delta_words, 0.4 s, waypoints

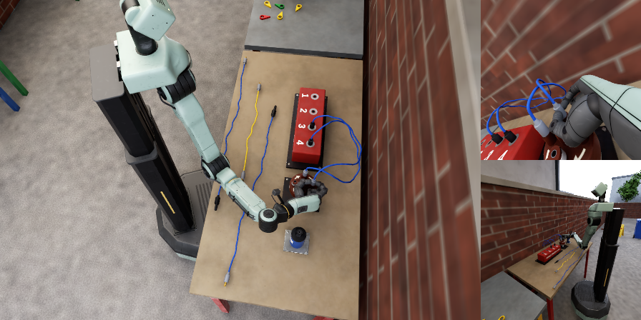R 215 1355 629, 29 35 89, 96 -8 -28, 1, tips 30 44 128, 24 74 132, 8 54 76, -13 52 67. Base. Camera 2345, -5 88 48, 100 6 0

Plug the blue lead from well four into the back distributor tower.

R right 1 up 3 near 3 tipleft 1 close 1t499528480i508465474m500500500r500500500 B500500500
